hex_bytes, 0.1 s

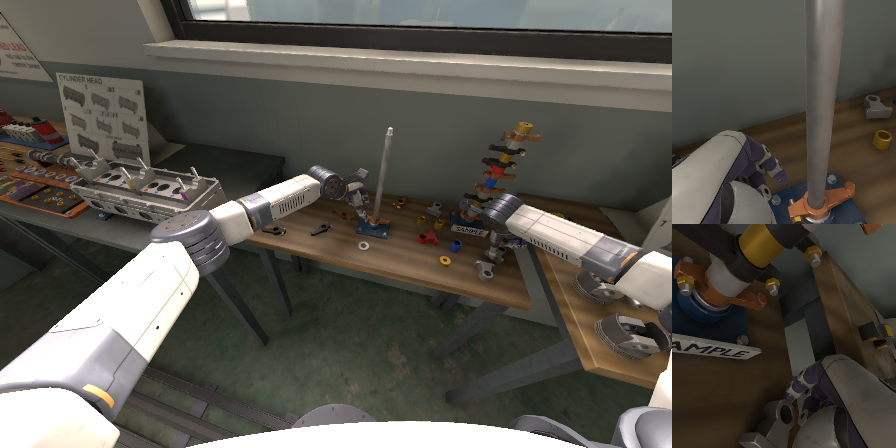R 511 563 427, 15 96 -22, 83 0 56, 33, tips 15 13 125, 15 78 125, 6 43 71, -10 40 63, -21 39 57. L 100 504 552, 48 87 -14, -28 0 -96, 24, tips 15 -20 125, 15 -74 125, 6 -43 74, -10 -40 66, -21 -40 59. Base. Head -4 46. Camera 583, 0 72 69, 100 0 0

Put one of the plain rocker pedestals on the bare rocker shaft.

7EC7FB7AB7F180B7E7D0D8008008008008008008008008008008008008018017F0800800800800800800BFC800800800800800800800800800800800800800800800800800800800800
